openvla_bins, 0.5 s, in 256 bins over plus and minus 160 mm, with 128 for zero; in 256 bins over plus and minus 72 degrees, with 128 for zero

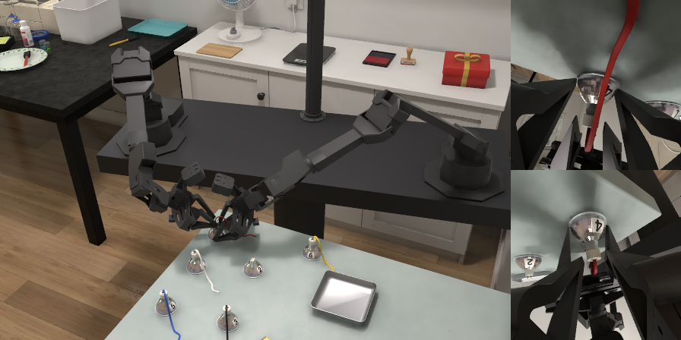R -106 123 1351, 76 40 51, -25 -54 81, 30. L -97 155 1373, -69 56 46, -9 57 -82, 48. Camera 914, -3 -83 -56

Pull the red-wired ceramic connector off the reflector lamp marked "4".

130 129 129 128 128 128 23 128 128 128 128 128 128 148
